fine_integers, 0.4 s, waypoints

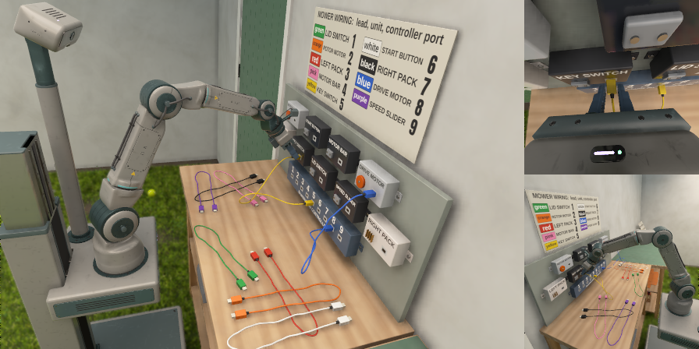R 690 159 1019, 62 -1 -79, 0 -100 1, 22. Base. Camera 198 -908 1562, 29 83 -48, 95 -29 7
68986,15907,101923,29611,80,10254,2197,0,0,0

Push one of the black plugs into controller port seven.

68080,15950,102691,29561,185,10624,2992,15,0,4
